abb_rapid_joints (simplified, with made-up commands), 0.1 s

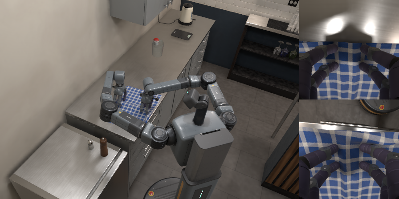R joints 99 12 -102 96 97 -79 -60, 577 120 929, 1 0 -100, -79 62 -1, 44, tips 22 -31 176, 22 32 176, -22 32 176, -22 -32 176. L joints 98 47 -107 68 -81 82 -19, 716 300 930, 0 0 -100, 78 -62 0, 46, tips 22 32 175, 22 -33 176, -22 -33 176, -22 33 176. Torso joints 608. Camera -801 678 2449, 67 -28 -69, -33 -94 7
T_ROB_R: MoveAbsJ [99.0,12.5,-101.6,96.0,97.4,-79.4,-59.9], v10, fine, tool0;
T_ROB_R: g_MoveTo 43.6;
T_ROB_R: Set_thumb [22.0,-31.2,175.7];
T_ROB_R: Set_index [22.1,31.6,176.0];
T_ROB_R: Set_middle [-22.1,32.3,175.7];
T_ROB_R: Set_ring [-22.1,-31.5,176.2];
T_ROB_L: MoveAbsJ [98.4,47.1,-106.9,67.7,-80.7,82.3,-19.2], v10, fine, tool0;
T_ROB_L: g_MoveTo 46.3;
T_ROB_L: Set_thumb [22.3,32.3,175.5];
T_ROB_L: Set_index [22.1,-33.2,175.6];
T_ROB_L: Set_middle [-22.1,-33.5,175.5];
T_ROB_L: Set_ring [-22.1,32.6,175.6];
Set_torso [607.8];

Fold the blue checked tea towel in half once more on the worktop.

T_ROB_R: MoveAbsJ [99.0,12.5,-101.7,95.9,97.4,-79.5,-59.9], v10, fine, tool0;
T_ROB_R: g_MoveTo 35.5;
T_ROB_R: Set_thumb [22.0,-27.2,175.7];
T_ROB_R: Set_index [22.1,26.6,176.0];
T_ROB_R: Set_middle [-22.1,28.2,175.7];
T_ROB_R: Set_ring [-22.1,-25.5,176.2];
T_ROB_L: MoveAbsJ [98.3,47.1,-106.9,67.6,-80.7,82.2,-19.3], v10, fine, tool0;
T_ROB_L: g_MoveTo 39.1;
T_ROB_L: Set_thumb [22.3,28.3,175.5];
T_ROB_L: Set_index [22.1,-29.2,175.6];
T_ROB_L: Set_middle [-22.1,-29.5,175.5];
T_ROB_L: Set_ring [-22.1,29.4,175.6];
